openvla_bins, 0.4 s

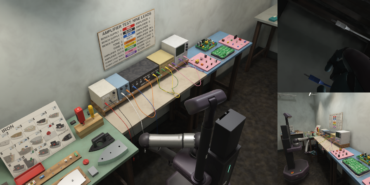R 156 413 2061, 0 -46 89, -100 3 2, 18, tips 17 24 106, 17 70 108, 6 44 74, -10 40 66, -21 39 60. Base. Camera 2113, -6 -76 -65

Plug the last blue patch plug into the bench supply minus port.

128 127 129 128 128 128 48 128 128 128 128 128 128 128 128 128 128 128 128 128 128 128 128 128 128
